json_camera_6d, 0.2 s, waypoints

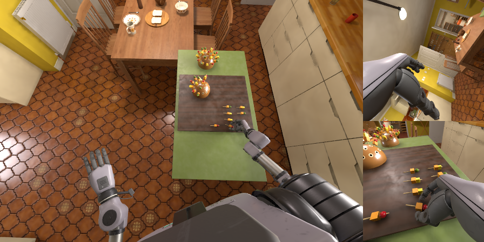R 353 35 849, -55 11 82, 49 -76 43, 16, tips 15 24 124, 22 66 125, 5 44 68, -11 40 60, -28 40 54. L -355 186 549, -63 -27 73, -1 94 34, 96, tips 15 12 123, 26 -105 124, 5 -106 125, -16 -106 122, -40 -102 103. Base. Camera 840, 0 -31 -95
{"right": {"position": [0.353, 0.035, 0.849], "rotation": [-0.672, -0.645, -0.364, 0.491, -0.756, 0.432], "gripper": 0.016, "thumb": [0.015, 0.024, 0.124], "index": [0.022, 0.066, 0.125], "middle": [0.005, 0.044, 0.068], "ring": [-0.011, 0.040, 0.060], "little": [-0.028, 0.040, 0.054]}, "left": {"position": [-0.355, 0.186, 0.549], "rotation": [0.776, -0.209, 0.595, -0.009, 0.940, 0.342], "gripper": 0.096, "thumb": [0.015, 0.012, 0.123], "index": [0.026, -0.105, 0.124], "middle": [0.005, -0.106, 0.125], "ring": [-0.016, -0.106, 0.122], "little": [-0.040, -0.102, 0.103]}, "base": [0.000, 0.000, 0.000]}

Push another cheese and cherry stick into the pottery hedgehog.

{"right": {"position": [0.353, 0.035, 0.849], "rotation": [-0.672, -0.645, -0.364, 0.491, -0.756, 0.432], "gripper": 0.015, "thumb": [0.015, 0.025, 0.124], "index": [0.022, 0.067, 0.126], "middle": [0.005, 0.044, 0.073], "ring": [-0.011, 0.040, 0.065], "little": [-0.028, 0.039, 0.058]}, "left": {"position": [-0.355, 0.186, 0.549], "rotation": [0.776, -0.209, 0.595, -0.009, 0.940, 0.342], "gripper": 0.096, "thumb": [0.015, 0.012, 0.123], "index": [0.026, -0.105, 0.124], "middle": [0.005, -0.106, 0.125], "ring": [-0.016, -0.106, 0.122], "little": [-0.040, -0.102, 0.103]}, "base": [0.000, 0.000, 0.000]}
